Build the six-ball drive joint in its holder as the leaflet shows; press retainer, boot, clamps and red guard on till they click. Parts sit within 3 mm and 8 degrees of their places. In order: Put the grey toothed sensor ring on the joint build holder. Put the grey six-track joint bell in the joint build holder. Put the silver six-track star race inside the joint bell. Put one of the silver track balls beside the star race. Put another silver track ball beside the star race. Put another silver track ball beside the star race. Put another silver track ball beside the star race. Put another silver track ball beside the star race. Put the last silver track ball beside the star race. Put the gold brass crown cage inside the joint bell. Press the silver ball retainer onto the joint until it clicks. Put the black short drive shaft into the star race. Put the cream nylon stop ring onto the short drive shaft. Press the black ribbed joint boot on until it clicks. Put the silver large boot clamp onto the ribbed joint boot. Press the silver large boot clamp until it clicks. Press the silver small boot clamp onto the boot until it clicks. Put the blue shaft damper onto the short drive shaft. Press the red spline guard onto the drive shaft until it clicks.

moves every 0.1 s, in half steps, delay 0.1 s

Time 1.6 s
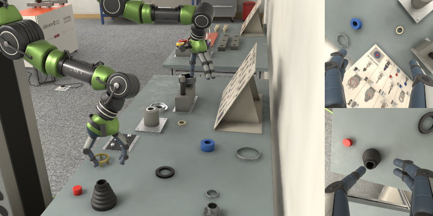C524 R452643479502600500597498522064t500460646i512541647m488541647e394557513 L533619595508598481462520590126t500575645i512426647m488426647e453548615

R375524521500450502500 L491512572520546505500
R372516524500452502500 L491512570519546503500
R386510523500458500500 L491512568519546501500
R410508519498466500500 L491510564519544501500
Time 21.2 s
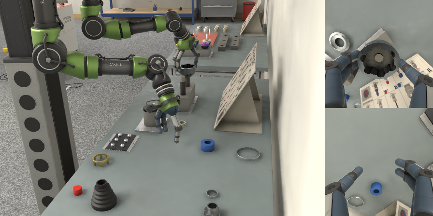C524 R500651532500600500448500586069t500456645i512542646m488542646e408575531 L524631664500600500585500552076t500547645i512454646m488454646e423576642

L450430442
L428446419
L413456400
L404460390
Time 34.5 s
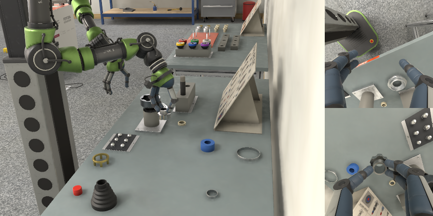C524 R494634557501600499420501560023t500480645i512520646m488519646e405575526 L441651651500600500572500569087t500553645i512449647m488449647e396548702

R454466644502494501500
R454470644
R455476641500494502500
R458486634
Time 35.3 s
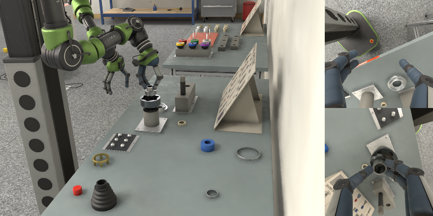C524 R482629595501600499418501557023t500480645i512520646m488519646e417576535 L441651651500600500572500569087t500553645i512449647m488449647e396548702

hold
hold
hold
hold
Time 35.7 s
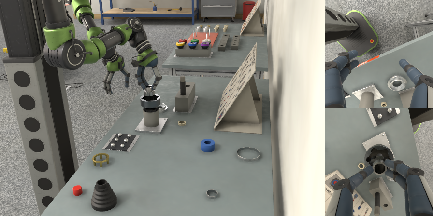C524 R481630598500600500418501557023t500480645i512520646m488519646e418576536 L441651651500600500572500569087t500553645i512449647m488449647e396548702

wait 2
R499498496
hold
R501498496
hold
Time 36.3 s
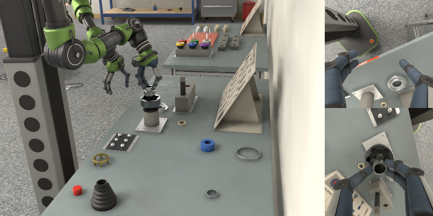C524 R481630598500600500418500557023t500480645i512520646m488519646e418576536 L441651651500600500572500569087t500553645i512449647m488449647e396548702

hold
hold
hold
R500512498
R500528500498500500500
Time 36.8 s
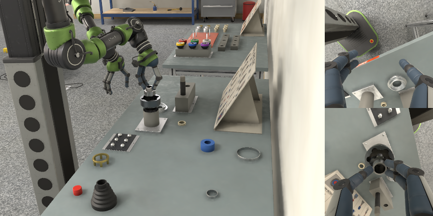C524 R482630597500600500418500557023t500480645i512520646m488519646e418576536 L441651651500600500572500569087t500553645i512449647m488449647e396548702

R500546500
R500554500
R500548498
R498536499
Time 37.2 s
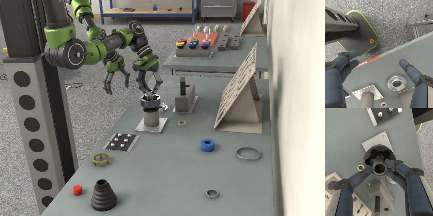C524 R482636598500600499418501557023t500480645i512520646m488519646e419576537 L441651651500600500572500569087t500553645i512449647m488449647e396548702

R497520497
hold
hold
R500500498
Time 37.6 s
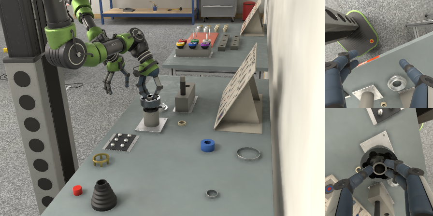C524 R482641598500600499418501557023t500480645i512520646m488519646e419576537 L441651651500600500572500569087t500553645i512449647m488449647e396548702

hold
hold
R500500498t500504499i500496499m500497499
Rt500499500i500499500m500499500
Rt500498500i500501500m500502500
Rt500498500i500503500m500503500
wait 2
R500492498t500498500
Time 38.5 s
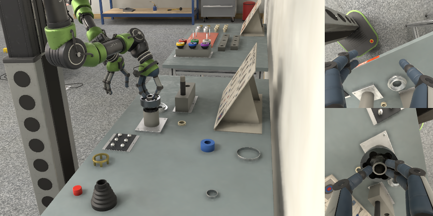C524 R482641598500600499418501557026t500478645i512522646m488520646e419576537 L441651651500600500572500569087t500553645i512449647m488449647e396548702

R498476499m500503500
R498458499t500497500
R498448499t500499500
R500452498
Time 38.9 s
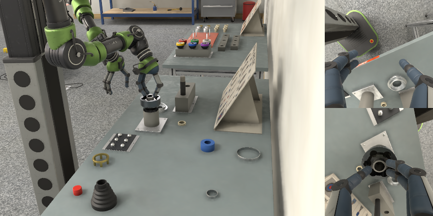C524 R482636598500600499418501557030t500476645i512523646m488523646e419576537 L441651651500600500572500569087t500553645i512449647m488449647e396548702

hold
hold
hold
hold
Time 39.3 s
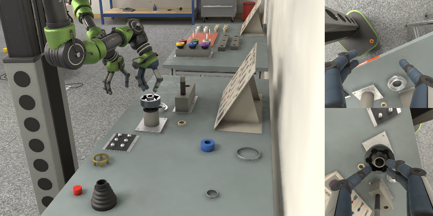C524 R482632598500600499418501557030t500476645i512523646m488523646e419576537 L441651651500600500572500569087t500553645i512449647m488449647e396548702

hold
Rt500497501i500503501m500503501
Rt500485504i500515504m500515504
Rt500468505i500532504m500532504
Rt500459501i500543500m500538501
Rt500464497i500533497m500535497
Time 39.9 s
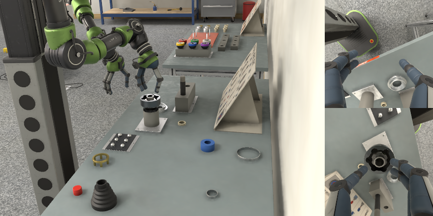C524 R482632598500600499418501557074t500454650i512545651m488545651e419576537 L441651651500600500572500569087t500553645i512449647m488449647e396548702

Rt500478495i500522495m500523495
Ri500510497m500511497
hold
hold
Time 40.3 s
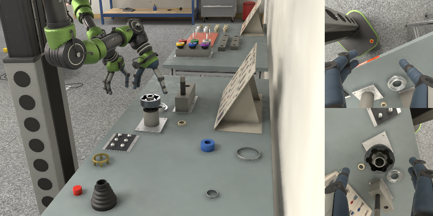C524 R482632598500600499418501557126t500426646i512572647m488572647e419576537 L441651651500600500572500569087t500553645i512449647m488449647e396548702

R490502486500506500500t500508500i500492500m500492500
R478508470502512500500t500512500i500488500m500488500
R458520447502522500500t500512500i500489500m500489500
R440532426502530500500t500511499i500490499m500490499
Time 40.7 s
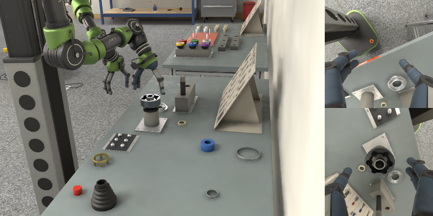C524 R480633596500600499420501559113t500434646i512564647m488564647e418576536 L441651651500600500572500569087t500553645i512449647m488449647e396548702

R426550413500536500500t500511500i500489500m500489500
R422566411500542500500t500511500i500489500m500489500
R426584418500544500500t500512500i500488500m500488500
R432600426500544500500t500512496i500489497m500489496
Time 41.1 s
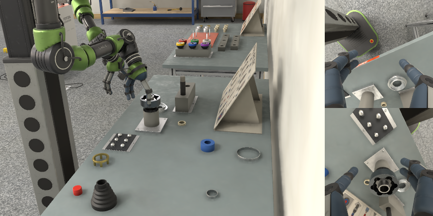C524 R468642582500600500435500576083t500449646i512550647m488549647e410575523 L441651651500600500572500569087t500553645i512449647m488449647e396548702

R445610438500542500500t500512491i500489492m500489491
R458612449500538500500t500513485i500487486m500487485
R472598462500528500500t500512488i500488487m500488488
R483576473500520500500t500511492i500489491m500489492
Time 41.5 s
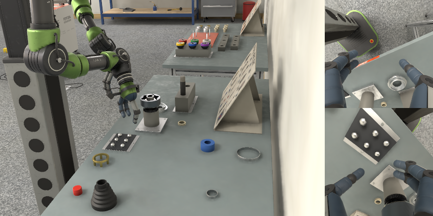C524 R461659573500600500452501588049t500466632i512533634m488532633e408575520 L441651651500600500572500569087t500553645i512449647m488449647e396548702

R492546485t500510497i500490496m500490497
R496524493i500490499m500489499
Rt500505500i500495500m500495500
Rt500505500i500495500m500495500
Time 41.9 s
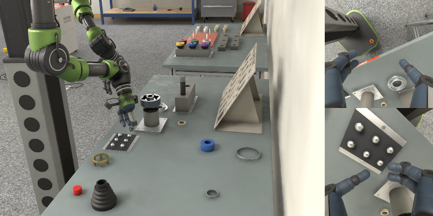C524 R460665572500600500456501590030t500475629i512523630m488522630e409575521 L441651651500600500572500569087t500553645i512449647m488449647e396548702

Rt500502499i500499500m500499500
Rt500509495i500493497m500493497
Rt500503498i500498499m500498499
R498510500502500501500t500509496i500493497m500494497
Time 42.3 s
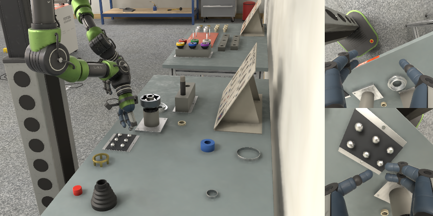C524 R460665572500600500456501590019t500482627i512518629m488517629e409575521 L441651651500600500572500569087t500553645i512449647m488449647e396548702

R498524500t500499502i500500501m500500501
R498542500t500497503i500502502m500502502
R500552500
R500548500
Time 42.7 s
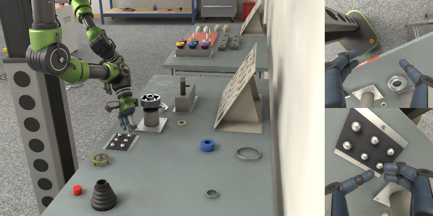C524 R460670572500600500456499590019t500482629i512518630m488517630e410575523 L441651651500600500572500569087t500553645i512449647m488449647e396548702

R500540498
Rm500501500
R500512498
hold
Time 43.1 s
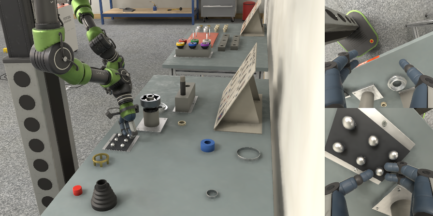C524 R460675572500600500456500590020t500481629i512518631m488518631e411575525 L441651651500600500572500569087t500553645i512449647m488449647e396548702

R498504499t500499501
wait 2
Rt500503501i500496500m500496500
Rt500504501i500495500m500495500
Ri500495500m500495500
Rt500504501i500495500m500495500
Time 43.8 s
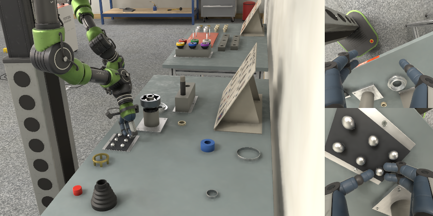C524 R460675572500600500456500590016t500483629i512516631m488516631e411575525 L441651651500600500572500569087t500553645i512449647m488449647e396548702

Rt500499501i500495500m500495500
Ri500495500m500495500
Ri500500499m500495500
Ri500501500m500495500
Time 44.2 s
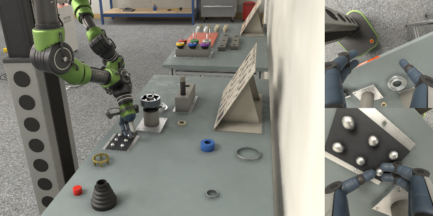C524 R460675572500600500456500590008t500485629i512510631m488510631e411575525 L441651651500600500572500569087t500553645i512449647m488449647e396548702

Rt500501500i500498499m500500499
Rt500504499i500496499m500499498
R499502496t500505498i500495498m500499498
R500494498i500497499
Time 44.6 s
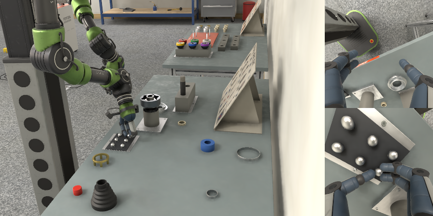C524 R460675572500600500456500590008t500485628i512510630m488509630e411575525 L441651651500600500572500569087t500553645i512449647m488449647e396548702

R500482498m500498499
R500460500i500496498
R502436501500498500500
R509406510500496500500
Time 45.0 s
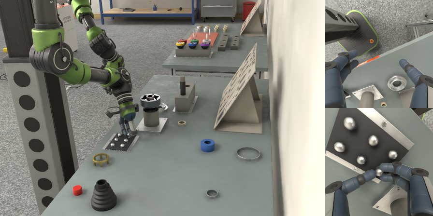C524 R460673572500600500456499590006t500486628i512510631m488509630e411575524 L441651651500600500572500569087t500553645i512449647m488449647e396548702

R516384521500492500500
R525372535500490500500
R535370549500486500500
R545376563500482500500
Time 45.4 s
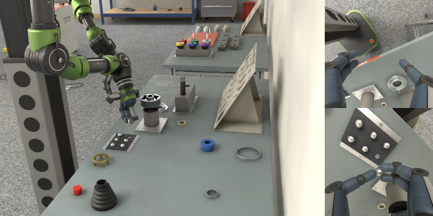C524 R462657575500600501453499588006t500486628i512510631m488509630e409575521 L441651651500600500572500569087t500553645i512449647m488449647e396548702

R552386576500478500500
R559410588500474500500
R566436597500470500500
R573468601500468500500
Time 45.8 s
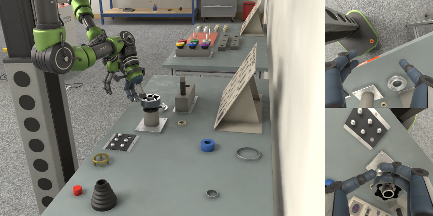C524 R470638587500600501442499582006t500486628i512510631m488509630e415576531 L441651651500600500572500569087t500553645i512449647m488449647e396548702

R576494598500468500500
R565518576500474498500
R546534552500482498500
R523542527
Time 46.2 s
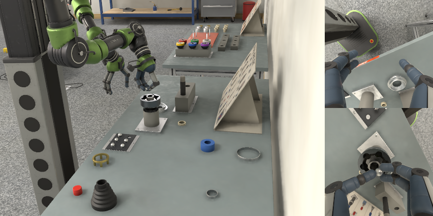C524 R481637602500600500430500572006t500486628i512510631m488509630e423575543 L441651651500600500572500569087t500553645i512449647m488449647e396548702

R509540510
hold
R498514499
hold
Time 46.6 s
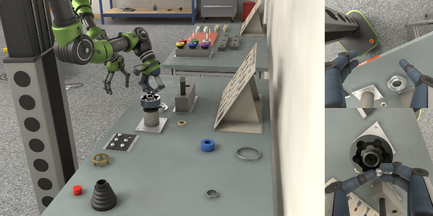C524 R484643604500600500428500570006t500486628i512510631m488509630e424575545 L441651651500600500572500569087t500553645i512449647m488449647e396548702

hold
Rt500503499i500495497
R500500498
Rt500502500i500496498m500499500
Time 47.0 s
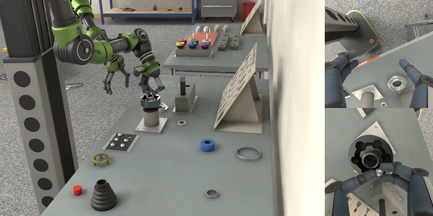C524 R483643604500600500428500570006t500486628i512510631m488509630e424575545 L441651651500600500572500569087t500553645i512449647m488449647e396548702

Rt500501500i500499500
Rt500499500i500501500m500501500
Rt500498499i500502500m500502500
Rt500497499i500504499m500504499
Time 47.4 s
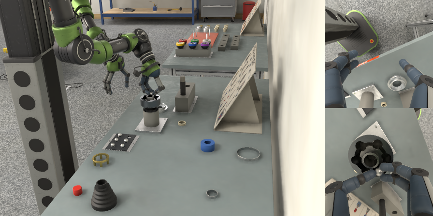C524 R483643604500600500428500570007t500486629i512511631m488509630e424575545 L441651651500600500572500569087t500553645i512449647m488449647e396548702

Rt500495500i500507500m500507500
Rt500497501m500508500
hold
R500496498i500502500
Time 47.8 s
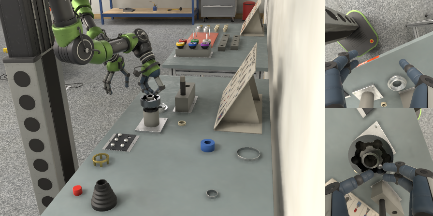C524 R483643604500600500428500570019t500481629i512517631m488516630e424575545 L441651651500600500572500569087t500553645i512449647m488449647e396548702

R500484498
R494470493
R476462477500502500500t500499501
R452464458
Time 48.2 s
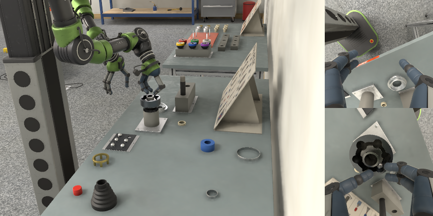C524 R484641604500600500428500570020t500481629i512518631m488518630e424575545 L441651651500600500572500569087t500553645i512449647m488449647e396548702

R428478434500506500500
R409498418500506500500
R403528409500508500500
R403556411500508502500
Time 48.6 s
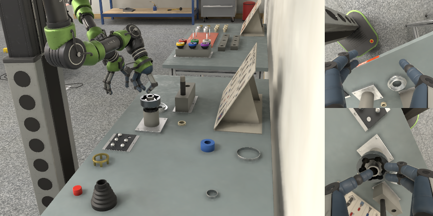C524 R475637596500600500430500571021t500480630i512518631m488518630e417576535 L441651651500600500572500569087t500553645i512449647m488449647e396548702

R411580419
R420596427500506502500
R428606434
R435606440500504500500
